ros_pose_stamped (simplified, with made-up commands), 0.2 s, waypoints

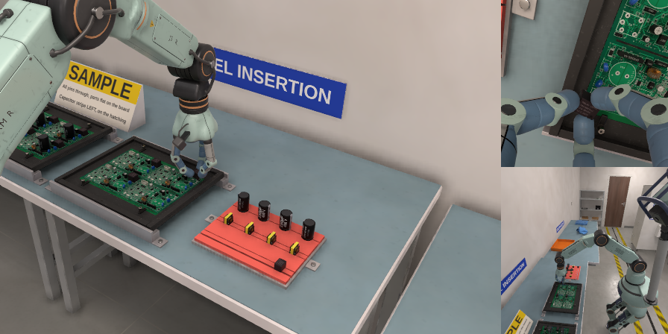R 587 49 67, 1 -3 -100, 21 98 -3, 13, tips 0 -14 145, 14 7 146, -13 7 146. Base. Camera -161 -539 682, 72 44 -54, 54 -84 4
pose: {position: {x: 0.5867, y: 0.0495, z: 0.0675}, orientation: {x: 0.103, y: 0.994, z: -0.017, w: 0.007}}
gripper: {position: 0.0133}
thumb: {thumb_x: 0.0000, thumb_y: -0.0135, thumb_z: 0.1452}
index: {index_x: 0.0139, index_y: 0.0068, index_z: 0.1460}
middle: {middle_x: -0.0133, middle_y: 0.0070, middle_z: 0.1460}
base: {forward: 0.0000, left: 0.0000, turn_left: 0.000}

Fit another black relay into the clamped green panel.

pose: {position: {x: 0.5940, y: 0.0638, z: 0.0556}, orientation: {x: 0.003, y: 1.000, z: -0.017, w: 0.007}}
gripper: {position: 0.0001}
thumb: {thumb_x: 0.0000, thumb_y: -0.0109, thumb_z: 0.1442}
index: {index_x: 0.0063, index_y: 0.0043, index_z: 0.1427}
middle: {middle_x: -0.0054, middle_y: 0.0045, middle_z: 0.1432}
base: {forward: 0.0001, left: 0.0004, turn_left: 0.000}
